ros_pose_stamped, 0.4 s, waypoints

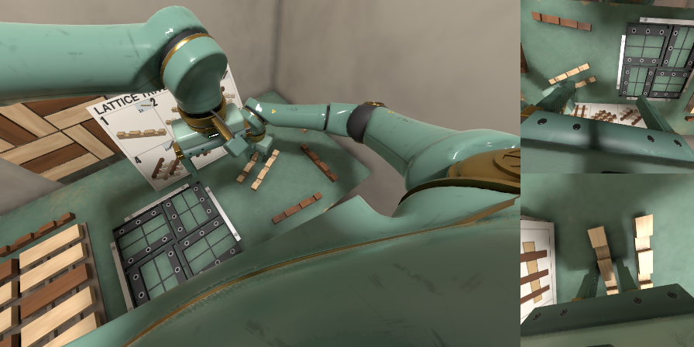R 482 -184 14, 0 1 -100, -81 -59 0, 32. L 347 -44 251, 0 0 -100, 0 100 0, 110. Base. Camera 116 -29 569, 45 -22 -86, -43 -90 0
right_pose: {position: {x: 0.4821, y: -0.1841, z: 0.0141}, orientation: {x: -0.892, y: 0.453, z: 0.002, w: 0.002}}
right_gripper: {position: 0.0321}
left_pose: {position: {x: 0.3474, y: -0.0445, z: 0.2515}, orientation: {x: 0.001, y: -1.000, z: 0.000, w: 0.000}}
left_gripper: {position: 0.1100}
base: {forward: 0.0000, left: 0.0000, turn_left: 0.000}

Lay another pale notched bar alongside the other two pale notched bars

right_pose: {position: {x: 0.4846, y: -0.1896, z: 0.0452}, orientation: {x: -0.891, y: 0.454, z: 0.009, w: -0.002}}
left_pose: {position: {x: 0.3474, y: -0.0446, z: 0.2514}, orientation: {x: 0.001, y: -1.000, z: 0.000, w: 0.000}}
base: {forward: 0.0003, left: 0.0003, turn_left: -0.001}
